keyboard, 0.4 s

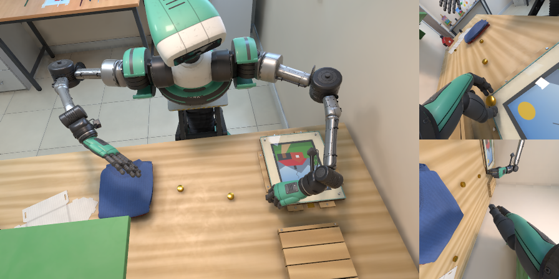R -374 733 367, -7 64 -76, 100 -2 -10, 30, tips 55 104 74, 27 144 97, 5 153 102, -18 145 97, -40 123 85. L 197 887 345, 1 100 0, 100 -1 0, 33, tips 15 -23 124, 23 -71 126, 6 -71 125, -10 -40 66, -21 -39 60. Base. Camera 922, -5 82 57, 100 6 0

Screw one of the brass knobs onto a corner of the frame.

L> f1 q26 z4 thumb 0 1 0 index 0 -1 0 middle 0 -1 0
